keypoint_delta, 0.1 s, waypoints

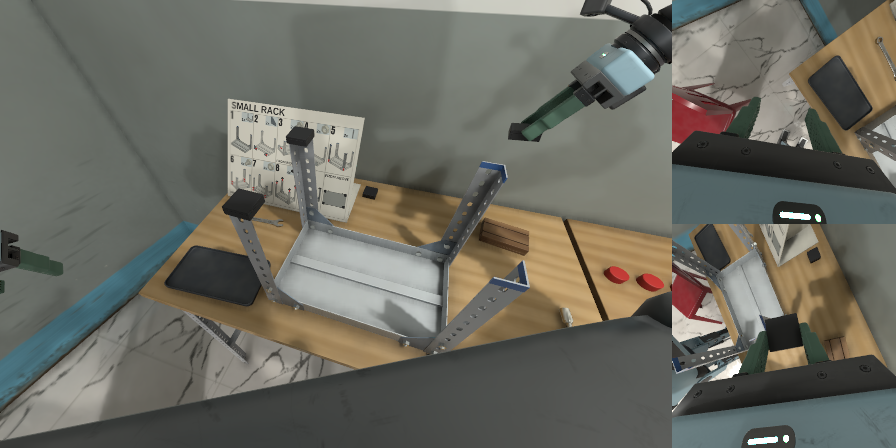R 332 206 400, -48 86 15, 49 13 86, 43. L -473 335 187, -13 94 32, 91 -1 42, 63. Base. Head -10 49. Camera 576, 0 75 66, 100 0 0

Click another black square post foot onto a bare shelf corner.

R506496451499496505482491492 L501499501 B500500500 E499500
